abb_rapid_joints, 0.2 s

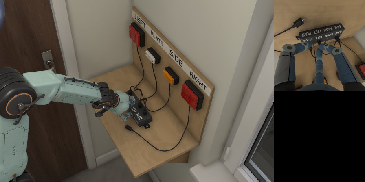R joints -15 0 125 30 10 -72, 461 154 101, 54 27 -80, 38 77 51, 15, tips 0 -30 146, 7 4 147, -8 4 147. Torso joints 164. Base. Camera 108 -615 1109, 31 60 -73, 89 -46 0
MoveAbsJ [-14.8,-0.4,125.0,29.7,9.7,-71.5], vmax, fine, tool0;
g_MoveTo 15.4;
Set_thumb [0.0,-30.1,146.1];
Set_index [7.5,3.9,147.1];
Set_middle [-7.6,4.0,146.6];
Set_torso [164.4];
Set_base [0.0,0.0,0.0];

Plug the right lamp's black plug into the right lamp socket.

MoveAbsJ [-11.5,0.4,121.8,31.9,19.2,-68.5], vmax, fine, tool0;
g_MoveTo 14.7;
Set_thumb [0.0,-30.0,146.1];
Set_index [7.4,3.9,146.7];
Set_middle [-6.5,4.2,146.4];
